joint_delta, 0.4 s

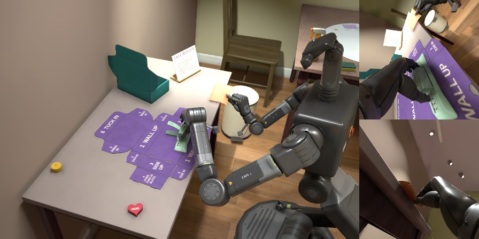R joints 41 43 -82 90 -92 -93 120, 533 -246 800, 97 -23 8, -5 13 99, 0, tips 15 42 126, 16 53 126, 6 45 63, -10 43 56, -22 42 51. L joints 55 37 -36 108 59 -76 -35, 556 149 839, 41 13 -91, -29 96 0, 86, tips 15 4 124, 21 -97 125, 4 -98 125, -13 -98 122, -28 -98 105. Torso joints 187. Base. Camera -39 1136 1861, 41 -65 -64, -84 -55 2

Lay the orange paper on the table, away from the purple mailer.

R500501500501501500500504t500491498i498514500m500500507r500498508l501498507 L500500500500500500500473t500486500i500515500m500515500r500514500l500512504
